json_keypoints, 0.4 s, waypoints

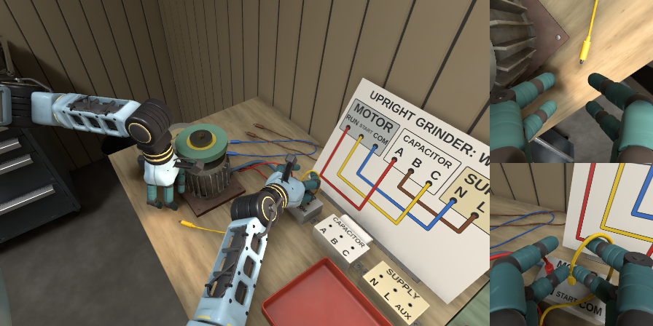R 664 -40 898, 89 19 -42, 23 -97 3, 27, tips 19 -21 131, 19 22 131, -19 8 127, -19 -9 127. L 400 137 886, -2 1 -100, -77 -64 1, 34, tips 19 25 131, 19 -25 131, -19 -25 131, -19 25 131. Base. Camera 247 -320 1453, 45 53 -72, 75 -66 -2
{"right": {"points": [557.2, -63.0, 948.6, 658.4, -17.0, 897.6, 669.1, -62.6, 899.2], "thumb": [18.6, -21.4, 130.9], "index": [18.6, 21.7, 131.1], "middle": [-18.6, 8.0, 127.0], "ring": [-18.6, -9.4, 127.5]}, "left": {"points": [401.9, 135.7, 1005.9, 378.9, 119.9, 886.1, 420.5, 154.9, 885.8], "thumb": [18.5, 25.4, 131.2], "index": [18.6, -25.2, 131.0], "middle": [-18.6, -25.4, 131.2], "ring": [-18.6, 25.5, 131.2]}, "base": [0.0, 0.0, 0.000]}

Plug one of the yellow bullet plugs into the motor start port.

{"right": {"points": [558.1, -63.6, 942.7, 659.2, -17.7, 891.4, 669.8, -63.2, 892.9], "thumb": [18.6, -21.9, 131.7], "index": [18.6, 21.4, 131.4], "middle": [-18.6, -6.2, 119.3], "ring": [-18.6, 5.0, 119.8]}, "left": {"points": [402.5, 135.6, 1005.7, 379.1, 119.5, 885.9, 421.2, 155.0, 885.6], "thumb": [18.5, 25.8, 131.1], "index": [18.6, -25.6, 130.9], "middle": [-18.6, -25.3, 131.2], "ring": [-18.6, 24.8, 130.5]}, "base": [0.1, 0.0, 0.000]}
